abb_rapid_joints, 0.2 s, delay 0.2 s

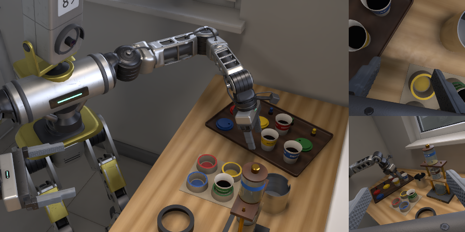R joints 47 30 2 110 -74 80 -14, 433 -141 390, 23 97 -7, 96 -24 -14, 110. L joints 67 88 -62 110 -104 84 55, 413 465 136, 28 17 -95, 54 -84 1, 75. Torso joints 317. Base. Camera 1036 -279 1025, -62 43 -65, 57 82 0
T_ROB_R: MoveAbsJ [47.0,30.4,2.3,110.0,-74.5,80.3,-13.5], vmax, fine, tool0;
T_ROB_R: g_MoveTo 110.0;
T_ROB_L: MoveAbsJ [67.1,87.6,-62.1,109.8,-104.5,83.7,54.7], vmax, fine, tool0;
T_ROB_L: g_MoveTo 74.6;
Set_torso [317.4];
Set_base [0.0,0.0,0.0];

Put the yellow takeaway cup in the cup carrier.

T_ROB_L: MoveAbsJ [63.2,94.3,-63.6,100.1,-103.1,76.9,52.2], vmax, fine, tool0;
